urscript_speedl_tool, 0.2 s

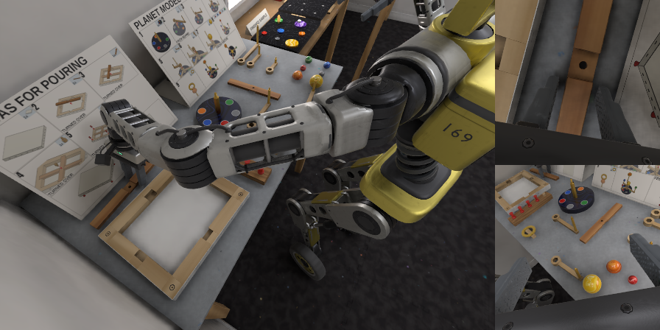R 310 341 785, -82 46 -34, -38 1 93, 110. L -344 588 344, -15 95 -27, -88 0 47, 42. Base. Camera 604, -2 84 54, 100 2 0

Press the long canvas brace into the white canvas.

speedl(in_tool([0.000, 0.000, 0.000, 0.00, 0.00, 0.00]), a=5) # right
rq_move(0) # right
speedl(in_tool([0.000, 0.000, 0.000, 0.00, 0.00, 0.00]), a=5) # left
rq_move(158) # left
set_base([0.000, 0.000, 0.00])
